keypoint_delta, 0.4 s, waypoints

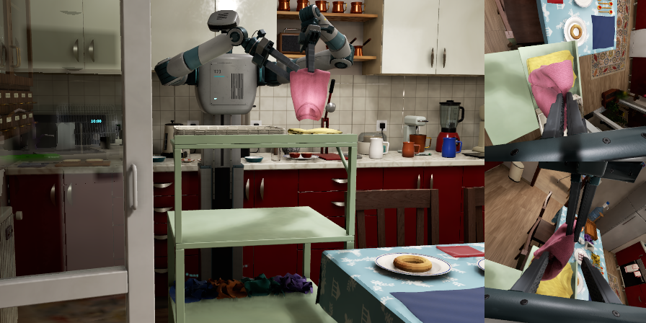R 194 -89 2113, 83 55 -12, 18 -47 -87, 66. L 262 -101 2122, -3 87 -48, 18 -47 -86, 6. Base. Camera 1301, 0 12 99, 100 -1 0

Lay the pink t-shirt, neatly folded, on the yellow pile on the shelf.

R507505499501501500501500500 L500500500499502504501497496 B500500500
